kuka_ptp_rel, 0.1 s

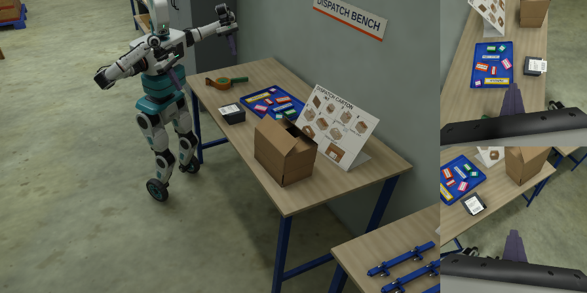R joints 120 63 -79 117 103 -98 43, 426 -252 1200, 41 11 -91, 25 -97 0, 0. L joints 109 60 -66 117 100 -103 45, 428 243 1202, 41 -11 -91, -26 -97 0, 0. Torso joints 390. Base. Camera 1542 -1343 2074, -48 60 -64, 80 60 -3

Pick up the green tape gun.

R: PTP_REL {A1 0.02, A2 -0.10, A3 0.00, A4 -0.04, A5 0.00, A6 -0.03, A7 0.05}
R: GRIP(0.1)
L: PTP_REL {A1 -0.88, A2 1.18, A3 -0.35, A4 -0.38, A5 1.00, A6 -0.55, A7 0.96}
